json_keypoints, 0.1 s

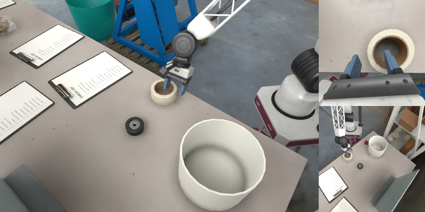R 666 63 57, 24 32 -91, 79 -61 -1, 60. Camera 786 680 722, -6 -63 -78, -99 10 -1
{"arm": {"points": [637.1, 24.5, 167.1, 634.7, 87.8, 57.6, 697.9, 38.9, 57.1]}}

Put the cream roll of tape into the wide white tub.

{"arm": {"points": [642.3, 32.0, 146.2, 656.4, 82.3, 36.3, 688.0, 57.8, 36.5]}}
